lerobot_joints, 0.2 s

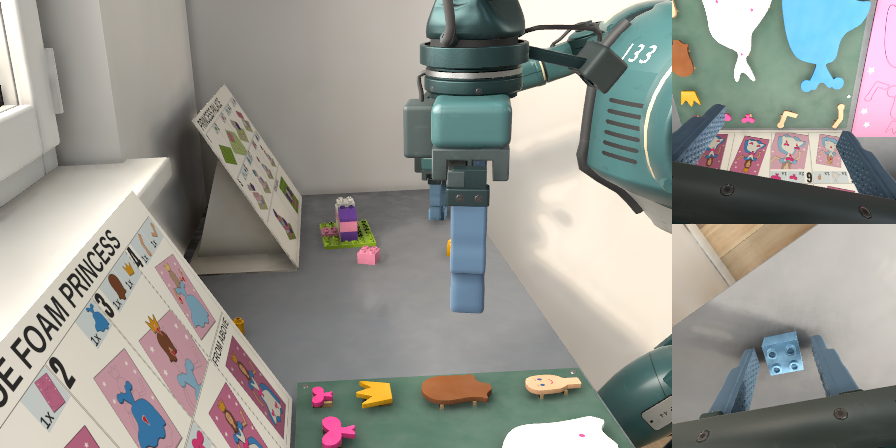R joints 97 88 -115 98 88 -72 16, 362 -508 20, 0 0 -100, 10 100 0, 52. L joints 24 115 -6 125 120 -93 29, 287 383 269, 0 0 -100, 0 100 0, 110. Torso joints 264. Base. Camera 281 865 461, 20 -93 -32, -98 -19 -4
{"right_j1.pos": 96.9, "right_j2.pos": 88.0, "right_j3.pos": -115.5, "right_j4.pos": 97.9, "right_j5.pos": 87.6, "right_j6.pos": -71.8, "right_j7.pos": 15.9, "right_grip.pos": 47, "left_j1.pos": 24.1, "left_j2.pos": 114.8, "left_j3.pos": -6.1, "left_j4.pos": 124.5, "left_j5.pos": 119.7, "left_j6.pos": -92.6, "left_j7.pos": 28.6, "left_grip.pos": 100, "t1.pos": 263.5, "forward.pos": 0.0, "left.pos": 0.0, "turn_left.pos": 0.0}

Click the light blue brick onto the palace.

{"right_j1.pos": 96.9, "right_j2.pos": 88.0, "right_j3.pos": -115.5, "right_j4.pos": 97.9, "right_j5.pos": 87.5, "right_j6.pos": -71.8, "right_j7.pos": 15.9, "right_grip.pos": 11, "left_j1.pos": 24.1, "left_j2.pos": 114.8, "left_j3.pos": -6.1, "left_j4.pos": 124.5, "left_j5.pos": 119.7, "left_j6.pos": -92.6, "left_j7.pos": 28.6, "left_grip.pos": 100, "t1.pos": 263.5, "forward.pos": -0.1, "left.pos": -0.2, "turn_left.pos": 0.0}
